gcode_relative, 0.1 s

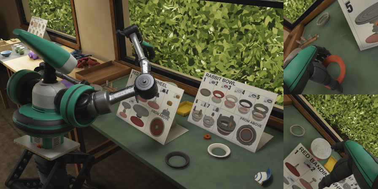R 537 -226 1151, 0 0 -100, 100 0 0, 96, tips 15 -12 123, 21 106 124, 4 106 125, -13 107 122, -28 104 102. L 418 24 841, 2 1 -100, -100 -5 -3, 89, tips 15 9 124, 21 -95 125, 4 -96 126, -13 -93 122, -27 -89 109. Base. Camera -704 -1101 1713, 72 52 -45, 56 -83 -6

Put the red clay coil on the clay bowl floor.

T2 G91 G1 X1.3 Y1.7 Z10.8 A0.0 B0.0 C0.8 S74.1
